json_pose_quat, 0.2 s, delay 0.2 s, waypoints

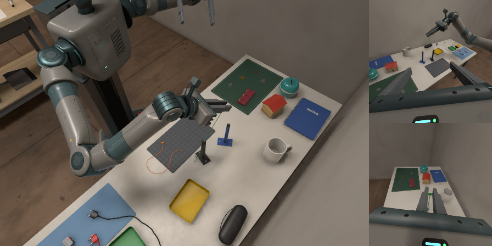R 729 -49 321, 39 74 -55, 89 -46 0, 14. L 427 266 378, 54 -70 -47, -68 -69 24, 128. Camera 907 -550 988, -33 45 -83, 84 54 -4
{"right": {"position": [0.729, -0.049, 0.321], "rotation": [0.247, -0.750, -0.458, -0.408], "gripper": 0.014}, "left": {"position": [0.427, 0.266, 0.378], "rotation": [0.287, 0.814, -0.267, 0.428], "gripper": 0.128}}

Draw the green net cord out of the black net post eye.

{"right": {"position": [0.737, -0.043, 0.431], "rotation": [0.236, -0.763, -0.417, -0.433], "gripper": 0.010}, "left": {"position": [0.427, 0.265, 0.378]}}
